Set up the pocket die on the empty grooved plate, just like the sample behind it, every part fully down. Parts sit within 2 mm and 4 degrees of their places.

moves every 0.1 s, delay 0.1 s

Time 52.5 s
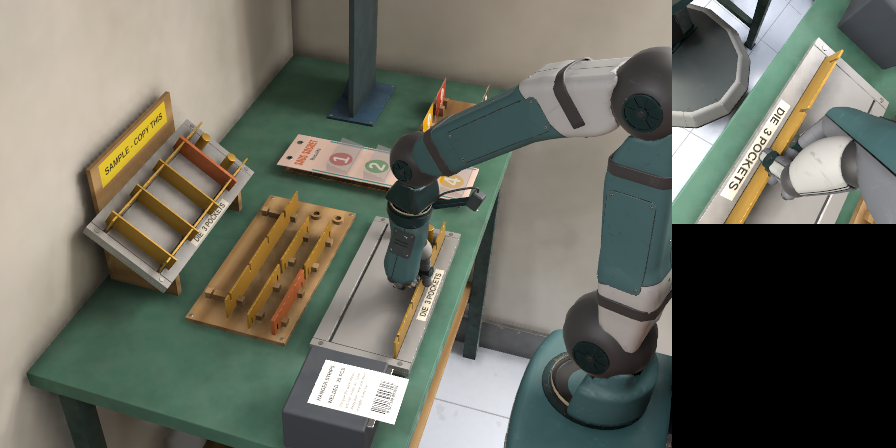C539 R531719495524579557458561433000t539557615i521548622m505540610e584609440

Rt499499500
Rt499499500
hold
hold
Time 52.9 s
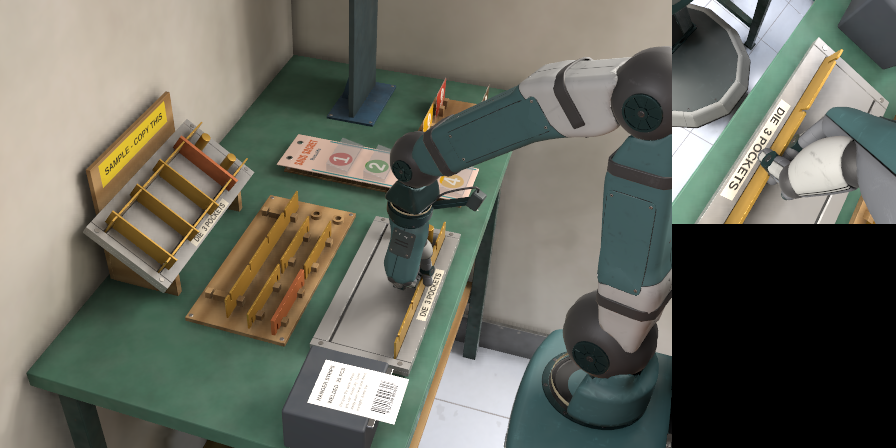C539 R531719495523579557458561433000t539557615i521548622m505540610e584609440

R500498500t507499499
R500496500
R499489500t506499499
R498483501t505499499
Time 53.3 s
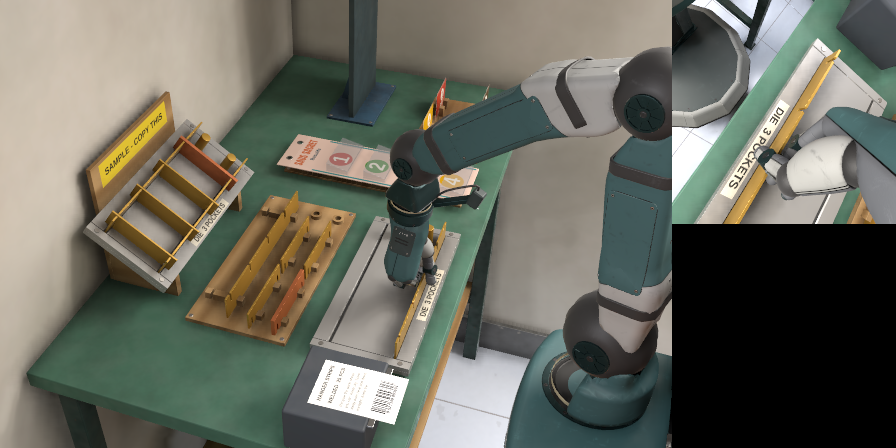C539 R531717495523579557458561433000t545556614i521547622m505540610e585609440

R492480503t504499499
R482481507t504499498
R467486512t504500498
R456493517t504500498
